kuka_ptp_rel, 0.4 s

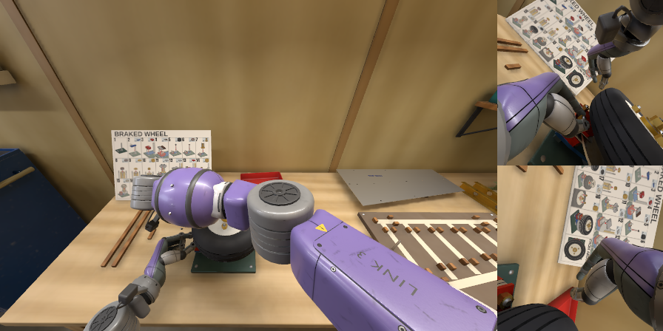R joints 100 -22 -96 50 28 -80 21, 582 162 948, 40 -66 -64, 75 63 -18, 8, tips 15 31 124, 15 63 125, 7 43 74, -10 41 66. L joints 2 40 -17 120 135 15 -20, 444 157 906, 58 -80 -18, -80 -59 3, 2, tips 16 -34 124, 16 -56 126, 6 -45 63, -10 -43 56. Torso joints 454. Base. Head 0 34. Camera 165 0 1357, 83 0 -57, 0 -100 0

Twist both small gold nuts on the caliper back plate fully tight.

R: PTP_REL {A1 0.02, A2 0.06, A3 0.00, A4 0.16, A5 -0.01, A6 -0.08, A7 0.05}
R: GRIP(7.7)
L: PTP_REL {A1 1.33, A2 2.83, A3 0.31, A4 -2.02, A5 0.97, A6 -5.92, A7 1.65}
L: GRIP(0.0)
